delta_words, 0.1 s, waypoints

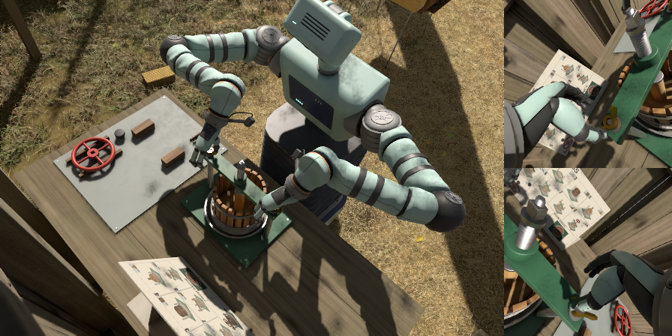R -58 825 574, 0 100 0, -62 0 -78, 52, tips 12 3 104, 17 67 105, 3 68 105. L 112 824 412, 0 100 0, 89 -1 45, 49, tips 14 -6 104, 17 -67 105, 4 -67 105. Base. Camera 1042, 7 83 55, 100 -8 0

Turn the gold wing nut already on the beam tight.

R left 3 down 1 near 7 tipaway 0 close 15t510530496i501500500m500499500 L left 3 near 8 tipnear 1 close 16t488474495i500500500m500500500 B501499500
